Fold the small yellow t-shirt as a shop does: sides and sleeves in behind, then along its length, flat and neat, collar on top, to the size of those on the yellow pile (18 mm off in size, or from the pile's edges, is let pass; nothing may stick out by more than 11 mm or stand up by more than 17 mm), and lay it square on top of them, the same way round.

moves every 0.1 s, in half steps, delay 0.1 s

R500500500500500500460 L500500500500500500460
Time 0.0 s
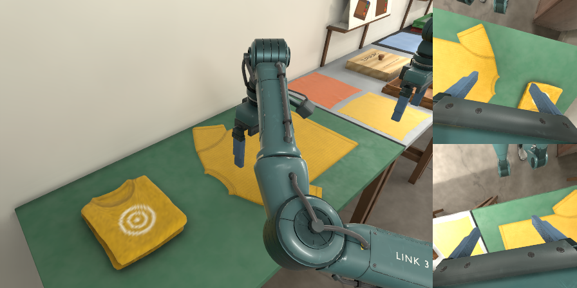C537 R628604423500600500424500435110e691583445 L521601375500600499424499435110e526578308

R500502502500500500460 L502500500500500500460
R498502502500500500460e506494499 L506502501500498502460
R497506507502500502460e510490498 L512504500502496502460e501492492
R497508509505500503460e512492498 L518506501502496502460e500490488
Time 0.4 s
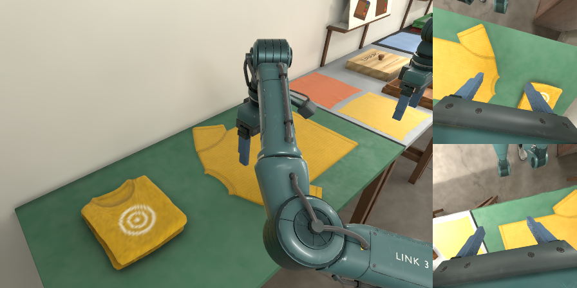C537 R627605424499600501424500435076e692582445 L523602375499600500425499434075e526578307

R496512513505500503460e512494498 L526508500503494504460e500486486
R493518517505500503500e514496498 L533514503505492505500e500486484
R491522520505500505500e516496498 L539516502505490505500e502484484
R491522522507500507500e520494497 L545518503505490507500e504480485
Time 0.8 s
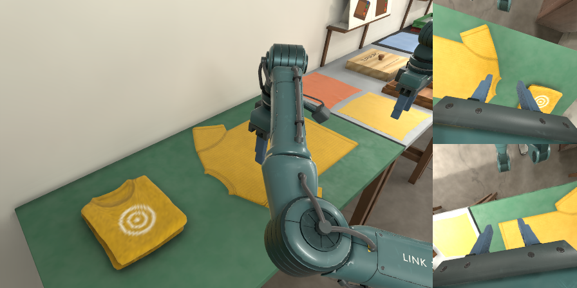C537 R626608428496600504424500435045e695581445 L529605376495600503429498430044e526575304

R490524524509500507500e520490497 L551520502507488507500e504482489
R488530526509500509500e518498497 L553524504507486507500
R486532528509500509500e516508500 L555528504507486509500
R486536530509500509500 L559530505507486509500
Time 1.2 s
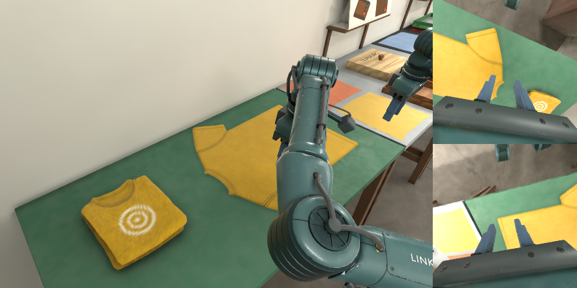C537 R623614433491599511424500435041e698581444 L540610377488599507436498423040e526573302

R486538530511500508500 L559532505507484509500
R486538530512498510500 L556536506507482509500
R486540528512498510500 L552540506508482511500
R486542526512500510500 L548544507508484511500
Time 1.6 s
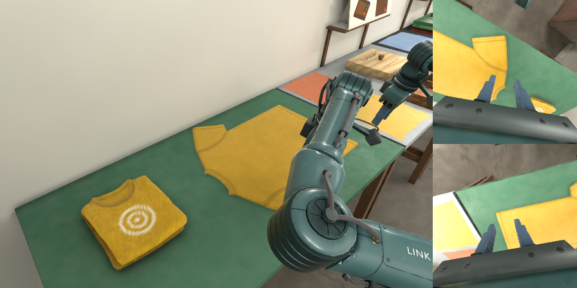C537 R620622440484597519424500435041e701585445 L552617378479597511446498416040e527573307

R486544524509500509500 L544548507509484509500
R488544524509500509500 L537550506509484509500
R489546520509500507500 L533552507507484509500
R491544518507500507500 L526552508505486509500
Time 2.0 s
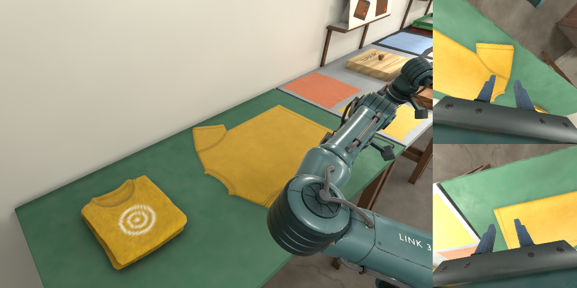C537 R618632445479594526424500435041e702590445 L561628379471595514457500410040e528575314

R490542516505500507500 L519552507504488510500
R492538513505500505500 L515552506503488508500
R494534511505500505500 L513546506503490508500e509512533
R493532509505500505500 L509542507503490506500e509510529
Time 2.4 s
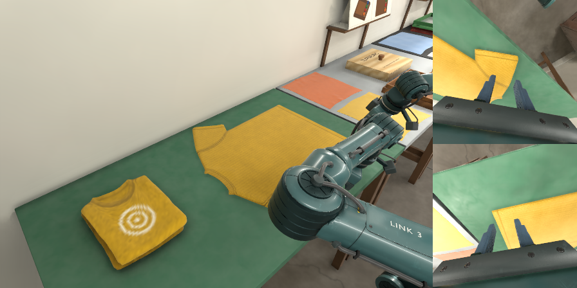C537 R616640448475592529424500435041e703593445 L564639380464592513465500406040e530578322

R495526509505500503500 L507534505503492506500
R495520507504500501500 L505528503503494504500
R497516505502500502500 L504520501501496504500
R496510503 L502514502
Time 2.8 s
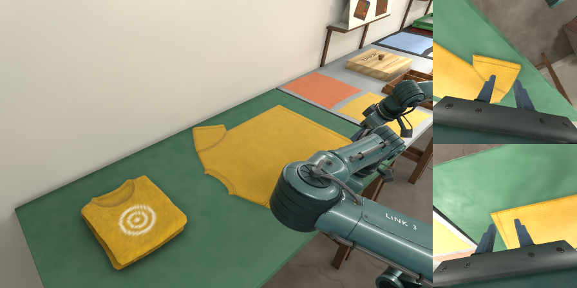C537 R615645449473591532424500435041e703595445 L565645381460591513469500405040e531581327

R498504502500500502500
L500502500
hold
R500500500
hold
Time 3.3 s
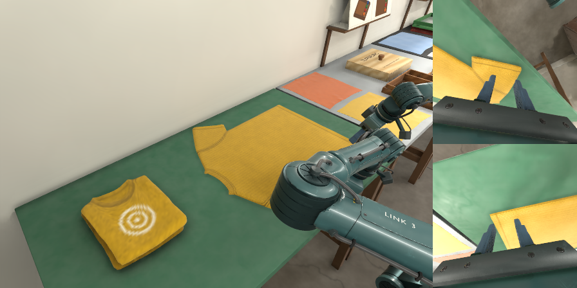C537 R615646450472591532424500435041e704596444 L565646381460591513470500405040e531581327

R500504500 L500502500
R498508502 L500508502502498500500
R497510505 L500510502
R497510505 L502510500
R496510503 L502510500
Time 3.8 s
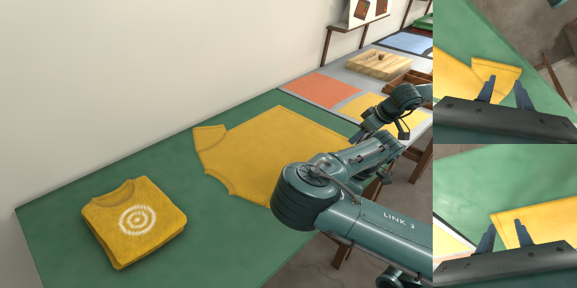C537 R614647450472591532424500435041e703597445 L565647382460591513470500404040e531582327

R496510503 L500512500
R496512503 L500510500
R499512504 L500510500
R499510504 L500510500
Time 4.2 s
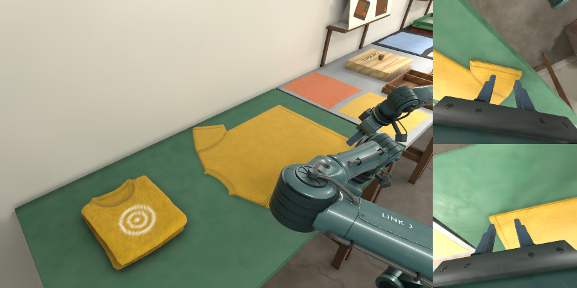C537 R614650451473591532424500435041e702598445 L566649382460591513470501405040e531583328

R497510505 L500512500
R496510503 L500510500
R498510500 L500510500
R500510500 L500508500
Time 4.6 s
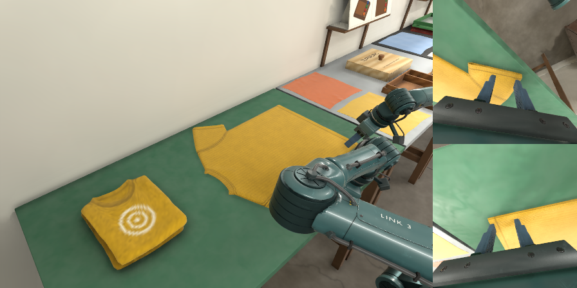C537 R613652452472591532424500435041e702598445 L566652382460591513470500405040e531585328

R502508500 L500508500
R502506500 L500508500
R500506500 L500508500
R500508500 L500508500
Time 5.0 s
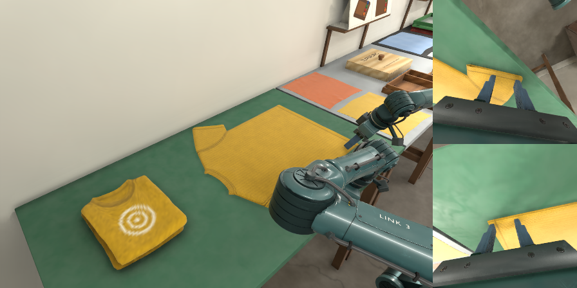C537 R613653452473591532424500435041e702599445 L566653381460591513470500405040e531586328

R500508500 L500506500
R500506500 L500506500
R500500500 L500500500
hold
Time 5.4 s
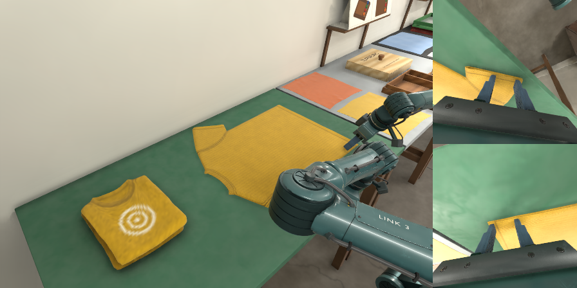C537 R613654452473591532424500435041e702599445 L566655381460591513470500405040e531587328

hold
hold
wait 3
R498502502 L498502500
R498504502 L498504502
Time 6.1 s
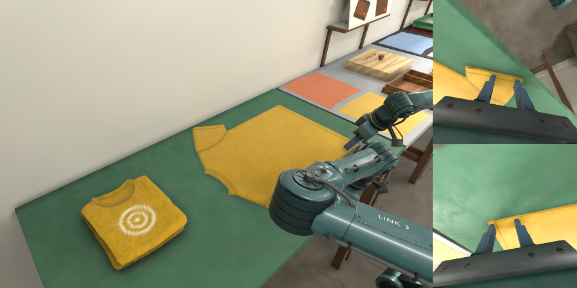C537 R613654452473591532424500435041e702599445 L566654381460591513470501405040e531586328

R498506500 L498506502
L498506500
R500506500 L496506501
L496506501
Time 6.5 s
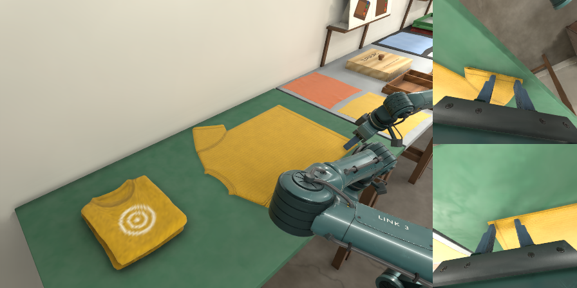C537 R613654452472590533424500435041e702599445 L565655382460591513470501405040e531587328

L498508500
R498508500
L498506500
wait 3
R500508500500500498494 L498506500500500500494
R498508498 L498506502
R496508499498500500494 L499506504
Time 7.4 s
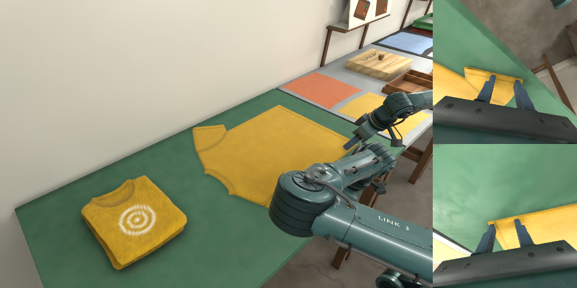C537 R613654452473590533424501435035e701599445 L565655382459590513470500405034e531587328

R495508497498500500494 L501506506500500498494
R495508497498500500494 L501506506
R495508495500500500494 L501506506500500500494
R495508495500500500494 L501508506
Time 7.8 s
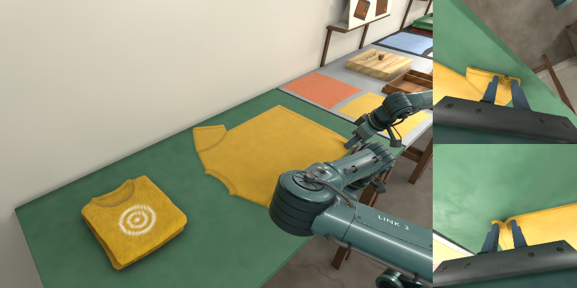C537 R612654451472590533424500435023e700600445 L565655383460591513470501405024e531587329

R495508495498500498494 L501506504500500500494
R495508495498500498494 L501506504
R495508495498498500494 L501508506500500498494
R495508497500498500495 L503508506
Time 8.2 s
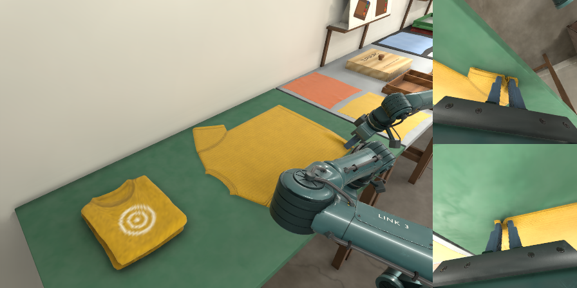C537 R611654451473590533424500435011e699600445 L565655384459590513470501405012e532587330

R498508498500500498497 L503506504500500498497
R498510498498500498497 L500508502
L500508500498500500497
R500508498498500500497
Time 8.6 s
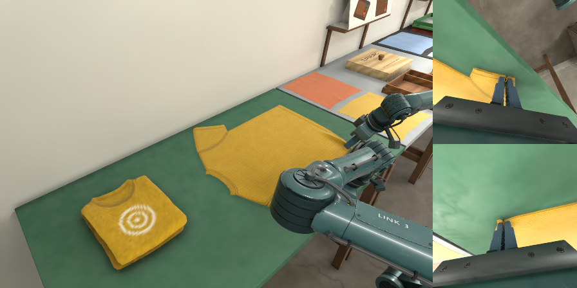C537 R610654450473590533424500435003e699600445 L566655384460591513470501405004e532587330

hold
L500508500500500498500
R500510500500500498504
L500508500500500498504
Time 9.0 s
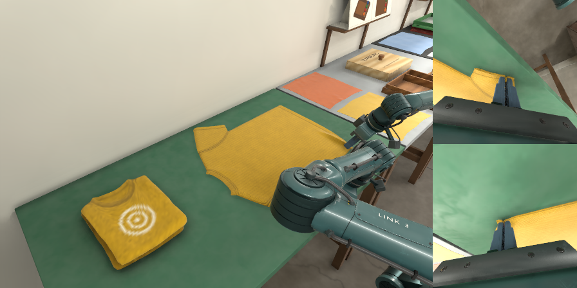C537 R610654450472590533424500435003e699600445 L566655384459590513470501404004e532587330

hold
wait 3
R500508500 L498506500
R500506500498500498500 L498502500
R500504502495500497500 L496494503498500498500
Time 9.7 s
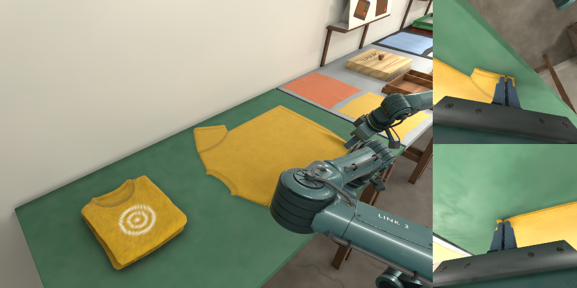C537 R610654450473591533424500435003e699600445 L565655384460591513470501405004e532587330

R498500502495500497500 L495486505495500497500
R498496502495500495500 L493478507495500497500
R497492505495500495500 L493474509495500497500
R495488507493500495500 L490468512495500497500
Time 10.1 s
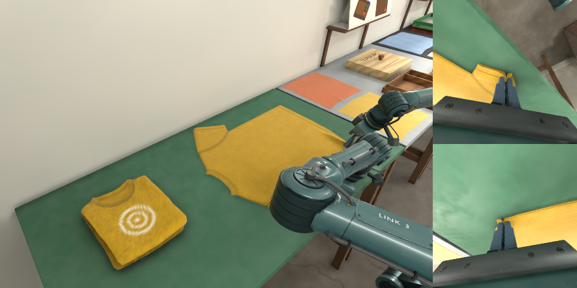C537 R610653451476593528424500435003e697599445 L564650386462592510470498405004e532585329

R495486507493500493500 L488466514493500495500
R495486507493500491500 L484464517493500493500
R493486509491500491500 L483464519493500493500
R494486511491500491500 L481464521493500493500
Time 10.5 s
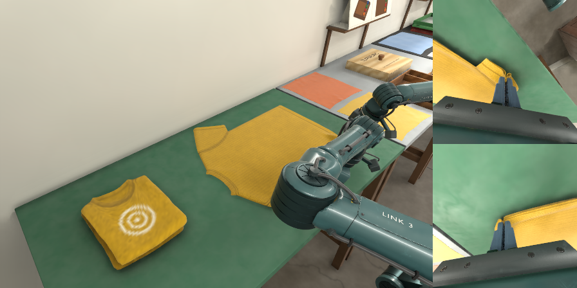C537 R609650452481595523424500435003e694597446 L561643389466594506470495405004e532582329

R491486509491500491500 L481464523493500493500
R491486509491500491500 L479464523493500493500
R492486511491500491500 L478466526491502493500e510480511
R492486513488500490500 L476468528491502493500
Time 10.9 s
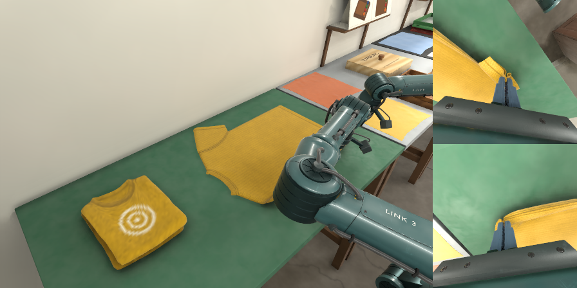C537 R607647454487598516424500435003e689595446 L557636394471596500470491405004e533579330

R490488512488500490500 L476468528491500493500
R490488512491500491500 L476470526493500493500
R490490512491500491500 L476472528493500493500
R492490513491500491500 L474476528493500495500
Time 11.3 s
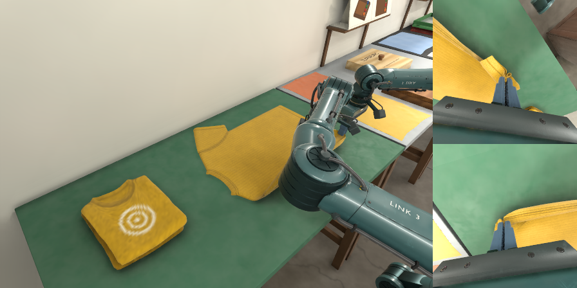C537 R605644457495600506424500435003e683594446 L551629401477597493469486406004e536577334

R490492512491500491500 L476478528493500495500
R492492511493500491500 L476480526493500495500
R492492511493500493500 L478482526493500495500
R491494509493500495500 L479486523493500497500
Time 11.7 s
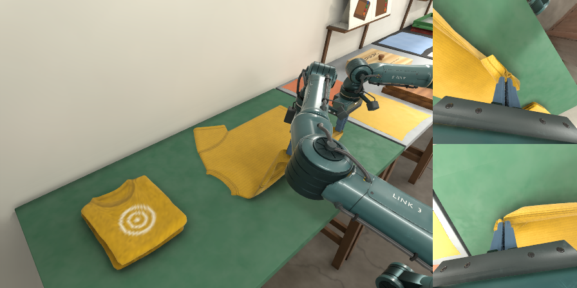C537 R603643459500600501424500435003e677593445 L546625406481597489468483407004e540576339

R493496509495500495500 L481490521495500497500
R495498507495500495500 L484492517497500496500
R495498507 L488496514498500498500
R497500505498500498500 L491498509498500500500
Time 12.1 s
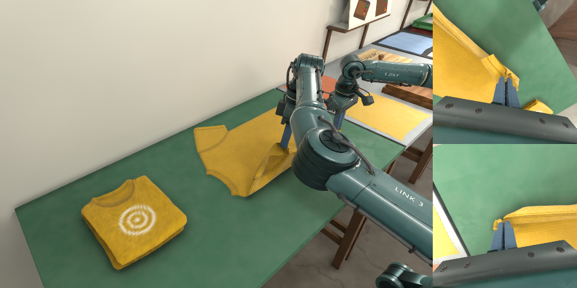C537 R602642461503600497424500435003e673593445 L543623410483598486468481407004e543576343

R499500504 L495498507498500500500
R498500502500500498500
hold
hold
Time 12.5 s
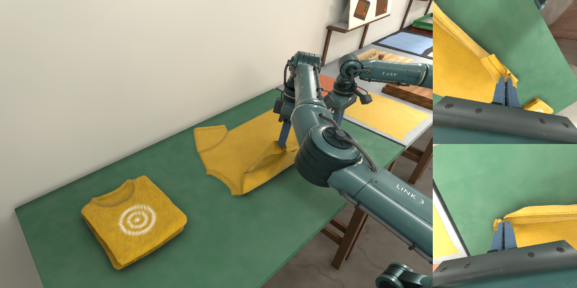C537 R601642461504600496424501435003e671593444 L542623411483597485468480407004e544576344

R502500500
hold
hold
hold
